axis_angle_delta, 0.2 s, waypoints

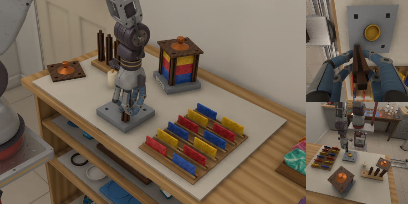R 611 -77 956, -1 0 -100, 100 0 -1, 13, tips 19 -12 146, 18 17 146, -18 3 146, -18 -7 146. Camera -44 -733 1624, 62 54 -57, 68 -73 5

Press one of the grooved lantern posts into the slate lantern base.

position: -0.1 0.0 -1.2; rotation: -0.19 -0.95 -0.25 0.1; gripper: 0.0; thumb: 0.0 1.3 -0.6; index: 0.2 -1.9 -0.8; middle: 0.0 -2.0 -1.1; ring: 0.0 1.9 -1.0
